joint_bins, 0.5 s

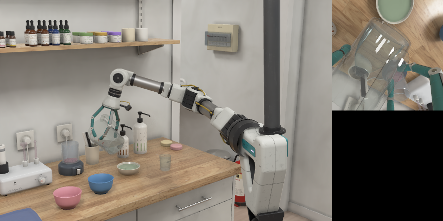R joints -46 101 65 68 -86 89 123, 553 -626 163, 29 0 -96, 68 70 21, 88, tips 0 -95 198, 14 21 197, -22 21 197. Torso joints 312. Base. Camera 593 1285 730, -17 -96 -23, -98 17 1

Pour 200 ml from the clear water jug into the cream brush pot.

127 131 127 122 131 130 126 107 128 128 128 128 128 128 128 128 128 128 128 128 128
